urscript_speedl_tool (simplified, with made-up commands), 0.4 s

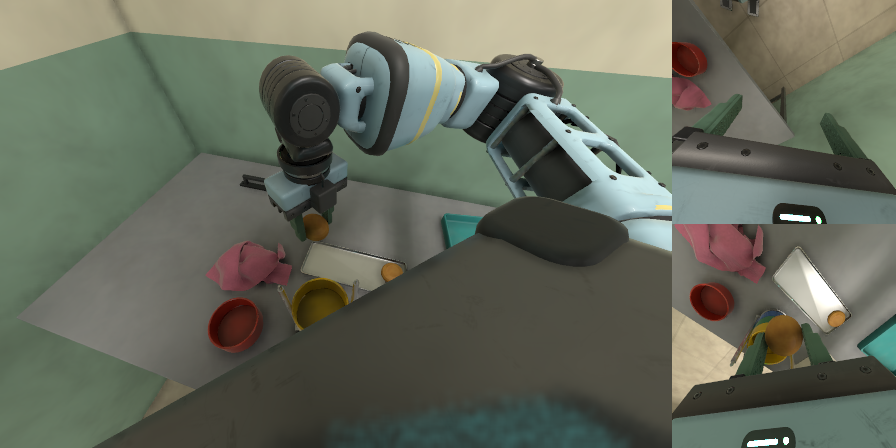R -39 314 247, 0 100 0, 76 0 66, 48. L -504 228 -63, 0 100 0, -88 0 -48, 110. Base. Head -29 52. Camera 572, 0 78 62, 100 0 0

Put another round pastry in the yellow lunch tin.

right: speedl(in_tool([-0.147, -0.111, -0.034, 0.00, -0.01, -0.27]), a=5)
right: rq_move(146)
left: speedl(in_tool([0.000, 0.000, 0.000, 0.00, 0.00, 0.00]), a=5)
left: rq_move(0)
set_base([0.000, 0.000, 0.000])
set_head([0.00, 0.00])
